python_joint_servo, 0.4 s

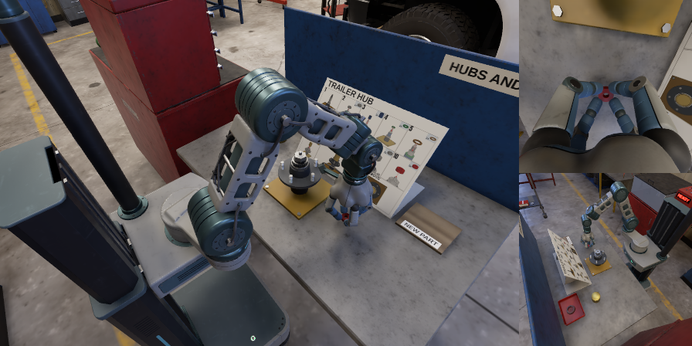R joints 80 -70 22 114 0 43 24, 439 -228 48, 0 0 -100, 82 -57 0, 23, tips 0 -19 157, 21 0 157, 0 23 157, -22 0 158. Torso joints 554. Base. Camera -17 -520 742, 37 61 -70, 81 -58 -8
arm.servo_j([1.399, -1.214, 0.392, 1.996, -0.003, 0.751, 0.426])
arm.gripper.move(0.023)
arm.move_thumb(0.000, -0.019, 0.157)
arm.move_index(0.021, 0.000, 0.157)
arm.move_middle(0.000, 0.023, 0.157)
arm.move_ring(-0.022, 0.000, 0.158)
torso.move(0.554)
base.move(0.000, 0.000, 0.000)

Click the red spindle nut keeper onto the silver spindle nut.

arm.servo_j([1.405, -1.229, 0.210, 1.880, -0.004, 1.051, 0.437])
arm.gripper.move(0.008)
arm.move_thumb(0.000, -0.013, 0.155)
arm.move_index(0.013, 0.000, 0.154)
arm.move_middle(0.000, 0.014, 0.154)
arm.move_ring(-0.013, 0.000, 0.154)
torso.move(0.553)
